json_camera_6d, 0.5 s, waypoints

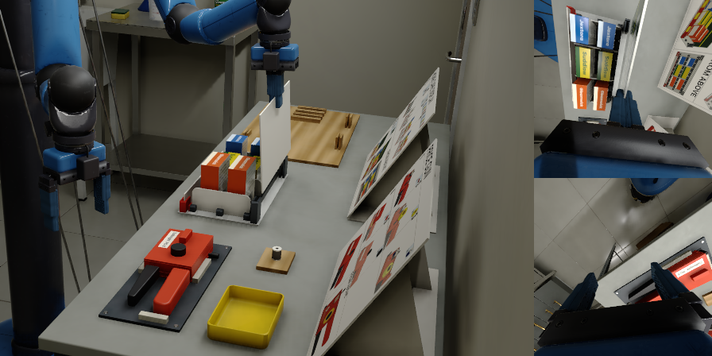R -329 62 1275, -6 93 37, 65 -25 72, 94. L 19 -168 1609, 3 93 36, 97 6 -23, 2. Base. Camera 683, 6 -92 -38
{"right": {"position": [-0.329, 0.062, 1.275], "rotation": [-0.761, -0.283, 0.584, 0.647, -0.249, 0.721], "gripper": 0.094}, "left": {"position": [0.019, -0.168, 1.609], "rotation": [0.233, -0.358, 0.904, 0.972, 0.061, -0.226], "gripper": 0.002}, "base": [0.000, 0.000, 0.000]}

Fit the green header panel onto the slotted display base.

{"right": {"position": [-0.328, 0.061, 1.275], "rotation": [-0.761, -0.283, 0.584, 0.646, -0.248, 0.721], "gripper": 0.094}, "left": {"position": [0.020, -0.158, 1.608], "rotation": [0.232, -0.357, 0.905, 0.971, 0.142, -0.193], "gripper": 0.000}, "base": [0.000, 0.000, 0.000]}
